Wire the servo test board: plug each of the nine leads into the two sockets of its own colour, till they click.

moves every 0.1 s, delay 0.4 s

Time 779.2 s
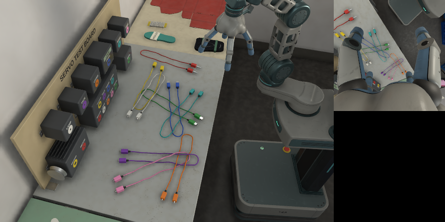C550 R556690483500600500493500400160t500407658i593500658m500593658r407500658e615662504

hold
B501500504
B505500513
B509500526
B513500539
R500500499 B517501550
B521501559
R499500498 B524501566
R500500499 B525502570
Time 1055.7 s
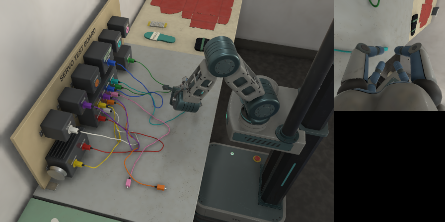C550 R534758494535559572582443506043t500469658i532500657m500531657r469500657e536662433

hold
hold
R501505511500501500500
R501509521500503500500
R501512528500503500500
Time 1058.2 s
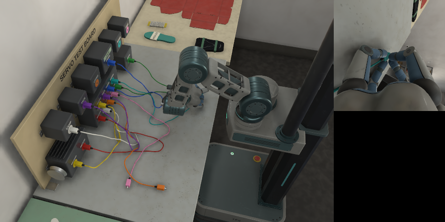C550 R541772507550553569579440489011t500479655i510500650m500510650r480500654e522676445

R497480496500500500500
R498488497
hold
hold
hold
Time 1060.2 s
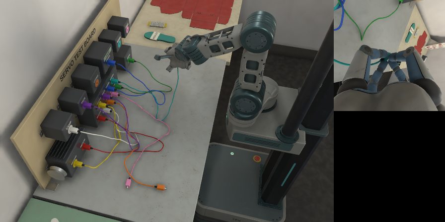C550 R507730518481576562551454572009t500480655i509500649m500508649r481500654e569643446

R467490513506469508500
R469491512507470511500
R470491512506472512500
R470492512505476512500
R469494513503481510500
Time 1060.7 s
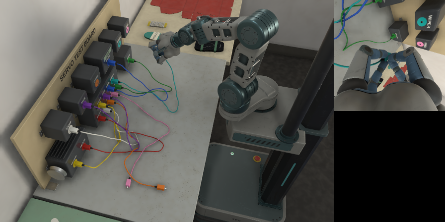C550 R487724525444570545506449586008t500481654i509500649m500508649r481500654e567643451

R467498512501488507500
R466502510500494503500e482507530
R469505507
R474505504499499501500
R479504505
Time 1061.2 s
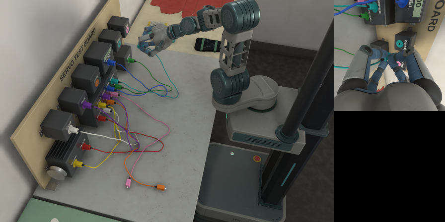C550 R472720531421555526485440579008t500481654i509500649m500508649r481500654e558643466

R485503505
R492502501t500526484i474500479m500475479r538499470
Rt500521488i480500486m500481486r532499478
Rt500516492i487500492m500487492r525499485
Rt500511495i493500496m500493496r519499490
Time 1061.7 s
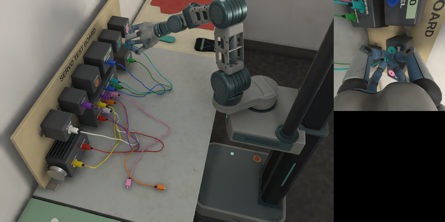C550 R457721535419553523483440578008t500481654i509500649m500508649r481500654e549646478

R500500500r519499489
hold
R499500501
R498500501
R497500501
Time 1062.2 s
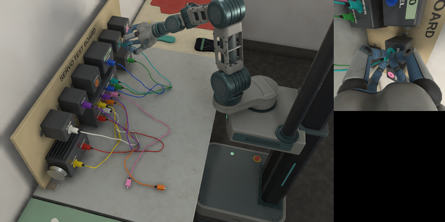C550 R457721535419553523483440578011t500480655i510500650m500509650r480500655e549646479

R496500501
R496499501
R495499501
R494500502t500515493i489500493m500489493r523499487
R493500502t500518490i484500489m500484489r528499483
R492500502t500522487i480500485m500480485r532499478
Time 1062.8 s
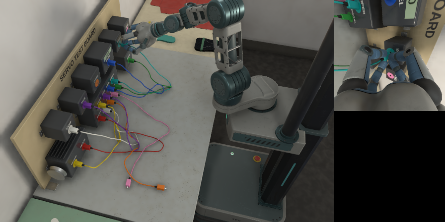C550 R455721535419553523483440578011t500479655i510500650m500509650r480500655e548647479

R490499502t500525484i476500480m500476480r536499473
R489499503t500527482i472500476m500473476r540499468
R489500503t500530480i469500472m500470472r543499463
R491499503t500530479
hold
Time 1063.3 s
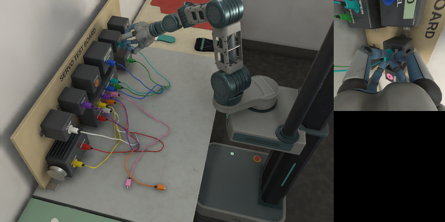C550 R454721536419554523483441579010t500480655i509500650m500509650r481500654e547647480

hold
R496499501501500501500
R500500500500500500500t500523486i476500481m500477481r534500476
R501500500500500501500t500508496i491500494m500491494r513500493
R501500500500500502500t500499500i501500500m500501500r499500500
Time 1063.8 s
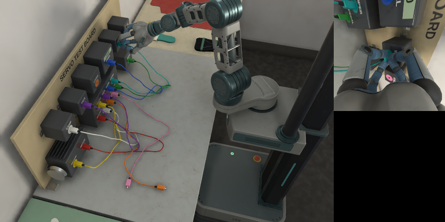C550 R453721536419555523482441579008t500481654i509500649m500508649r481500654e546647480

R501500500501500503500t500497500i503500500m500503500r497500500
R502501500501500504500t500496500i504500500m500504500r496500500
R503501500501500505500t500489501i514500504m500515504r489500501
R504501499501500505500t500487503i517500506m500518506r486500503
R506500498501500504500i517500506m500517506r490500503
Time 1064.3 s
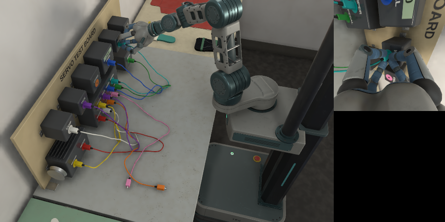C550 R453721536418553523484440578014t500478655i512500650m500511650r478500655e547647480

R509500497501500502500t500497502i509500504m500509504
R515497496500500499500t500506498i495500499m500495499r509500498
R522495494499499496500t500504500i502500501m500502501r503500500
R531495490498498494500t500509497i488500496m500489496r513500495
R535496484498496491500t500500501i505500502m500505502r498500501
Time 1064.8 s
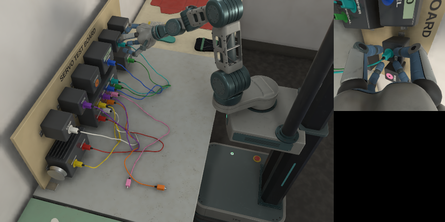C550 R455721535415546524488438577045t500464657i529500656m500529656r466500657e548647481

R525501473498487486500
R511507462498479481500
R502510458498475479500
R500511456500473480500i501500500
R500511455502473480500
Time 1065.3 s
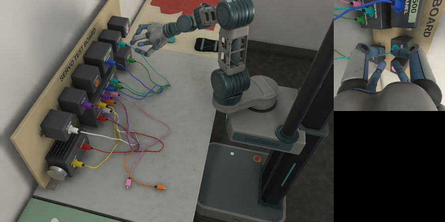C550 R469719529419556519478441578036t500471656i526500656m500526656r473500655e555644473

R499512454504473480500
R499512451505473482500
R501512449506472484500
R503512448507471487500
R503513446507470490500e489504484
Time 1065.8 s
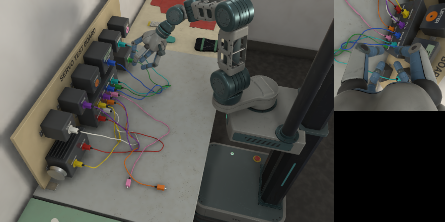C550 R471726503447584485423461551043t500469657i531500658m500531658r469500657e553644471

R504514444507469493500
R506514443506468495500
R507513444503468497500
R507513444501468499500
R507513444501468500500
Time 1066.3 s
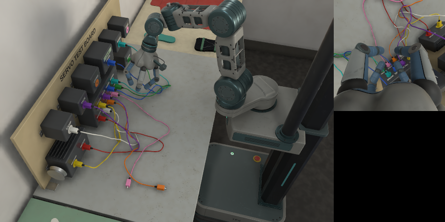C550 R473734474479595476403478498044t500469657i531500658m500531658r469500657e547646464

R508514444500468500500
R508513445499468500500
R508513446499468500500
R508513446499468500500
R508513447499468500500e484513476
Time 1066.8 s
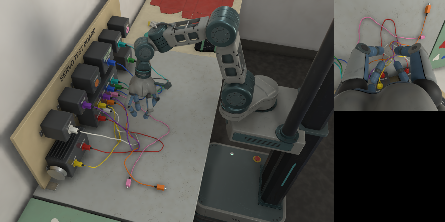C550 R477740447495596473417481447044t500469657i531500658m500531658r469500657e544647458

R507513447499468500500
R508513447499468500500
R507513449499468500500
R506513452499470500500
R506511457499474500500
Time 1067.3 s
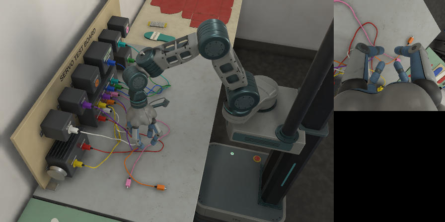C550 R481748415514596475468481407044t500469657i531500658m500531658r469500657e534653445

R505509464499478500500
R503506474499484501500
R502504482499489501500
R501502491499494500500
hold
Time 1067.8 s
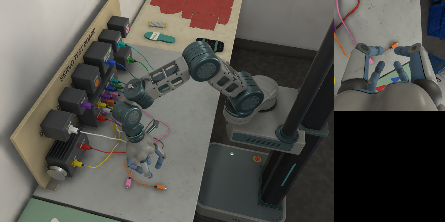C550 R485754391525596485518480404044t500469657i531500658m500531658r469500657e525663431

hold
hold
R503504500498500496500
R507508500496500492500
R509511501495500489500
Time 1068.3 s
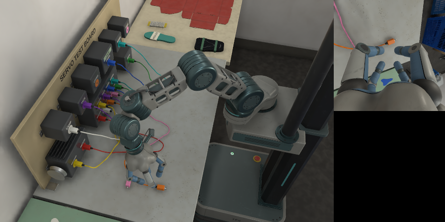C550 R485756386527595487529479407044t500469657i531500658m500531658r469500657e523666428

R511513501494500488500
R512514501494499487500
R511514501493499487500
R511514501493500487500
R511514501494500488500
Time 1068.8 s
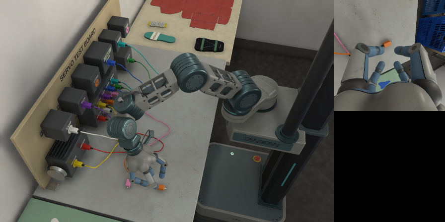C550 R489760386539590481525469408044t500469657i531500658m500531658r469500657e514673431

R509514502496500491500
R507515502497500494500e486526509
R505514501498500496500
R501513501
R500508500
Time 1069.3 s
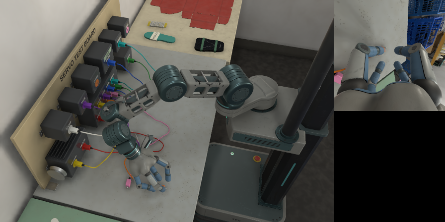C550 R495766386555579473519456412044t500469657i531500658m500531658r469500657e503688437

R500503500t500505500i495500500m500495500r504500500
R498502501
R498503501r504500500e497508504
R499502501t500505498i491500496m500490496r508500497
Rt500516492i474500487m500474487r525500488
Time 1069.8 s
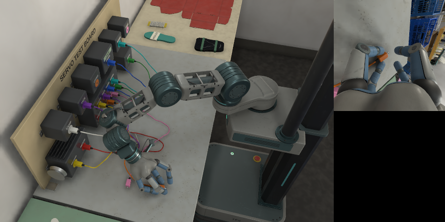C550 R496772386559575471517454413043t500469657i531500658m500531658r469500657e499697439

Rt500520490i468500482m500468482r530500483
Rt500512494i483500491m500484491r518500491
R500500501t500511495i493500496m500493496
R500499500t500512494i492500495m500492495r519500490
R499496499500502500500t500513494i491500495m500491495e503487501
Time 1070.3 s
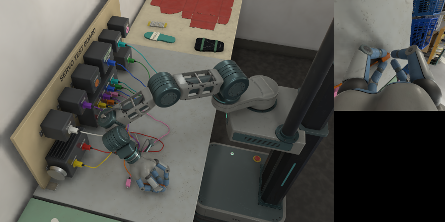C550 R496772386559576471517454413015t500479655i513500651m500512651r480500654e498699440

R499493499500503501500e506472502
R500491500501504502500e506469504
R500490500502505503500e506472506
R499488500502506503500e510471507
R500485500502508504500e513467507
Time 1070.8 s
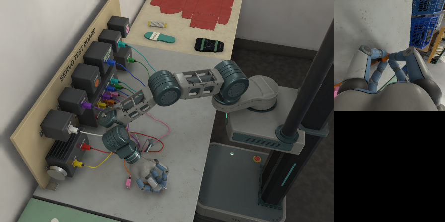C550 R495771386558576470515454413012t500479655i510500650m500510650r480500654e499694440

R501483500502509504500e516465507
R501482500503510504500e517468507
R500485499503508503500
R500489499502506503500
R500495500
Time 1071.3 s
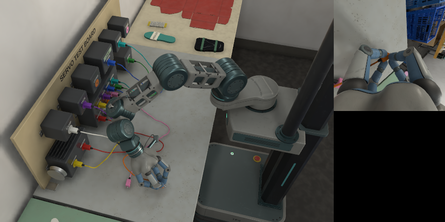C550 R495765386551579467508457410012t500479655i510500650m500510650r480500654e503681443

hold
hold
hold
R499489504500504500500
R496478509500509500500
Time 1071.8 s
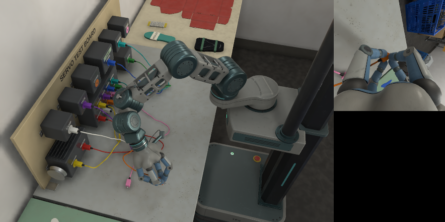C550 R495760386543583464500460408012t500479655i510500650m500510650r480500654e509670445

R493468515500515500500
R491462518501519501500
R489462522503524502500t500514493i488500493m500488493r522499488
R488466526504528502500t500518490i483500488m500483488r527499483
R486475528506530503500t500521488i479500485m500479485r532499479
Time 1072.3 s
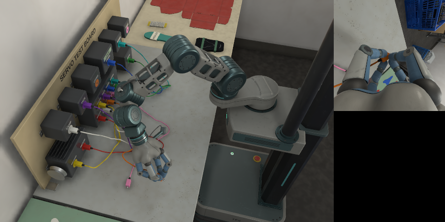C550 R493752389538583459488460409012t500479655i510500650m500510650r480500654e513664451

R485484528508529503500t500525485i475500480m500475480r536499474
R485489526508529502500t500527483i471500476m500472476r540499469
R485490527508530501500t500530479i468500471m500469471r543499464
R484490528508530500500m500469471r542499464
R484491528507530500500t500530480r542499464
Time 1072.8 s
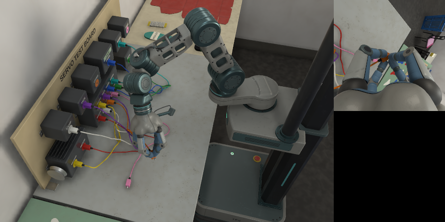C550 R487737401514587453450465420010t500479654i509500650m500509650r481500654e528650462

R484492529505531499500r542499464
R484492530504531499500
R483493531503531500500
R483494531501530500500
R484493532500530501500
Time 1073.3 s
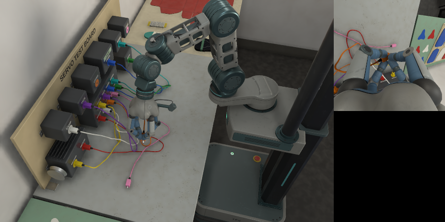C550 R477732418488593465412474460009t500480654i508500650m500508649r481500654e544644467

R485493533499531502500
R486492532498531505500
R487493531497530507500
R488492531497529509500
R489492530497528511500e521500494
